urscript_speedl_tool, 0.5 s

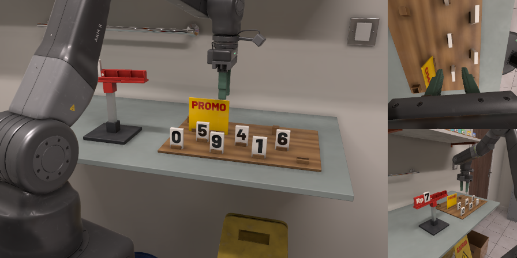R 85 265 1029, 1 100 0, -26 0 -97, 36. Camera 419, 1 34 94, 100 -2 0

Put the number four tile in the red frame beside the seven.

speedl(in_tool([0.101, -0.003, 0.123, 0.01, -0.02, 0.00]), a=5)
rq_move(172)
